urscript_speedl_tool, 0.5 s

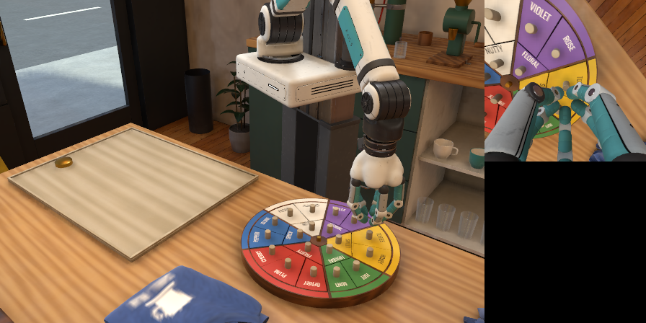R 255 548 775, 0 100 0, 63 0 -78, 17, tips 0 -17 147, 16 -5 147, 10 14 147, -10 13 147, -16 -5 146. Base. Camera 637, -1 47 88, 100 3 0

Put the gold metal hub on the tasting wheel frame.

speedl(in_tool([0.000, 0.000, -0.005, 0.00, 0.00, 0.00]), a=5)
rq_move(210)
set_thumb([0.000, -0.025, 0.007])
set_index([0.034, -0.010, 0.009])
set_middle([0.015, 0.021, 0.007])
set_ring([-0.014, 0.020, 0.007])
set_little([-0.031, -0.010, 0.011])
set_base([0.000, 0.000, 0.000])
